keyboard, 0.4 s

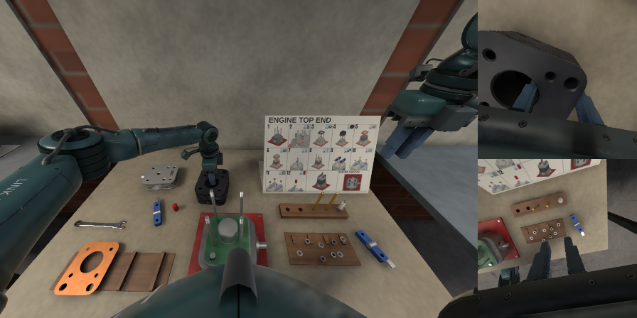R 332 211 264, 0 100 1, 100 0 -1, 23. L -104 483 442, 0 100 0, -3 0 100, 52. Base. Head 0 41. Camera 527, 0 66 75, 100 0 0

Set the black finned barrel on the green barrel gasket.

L> r17 s1 x10
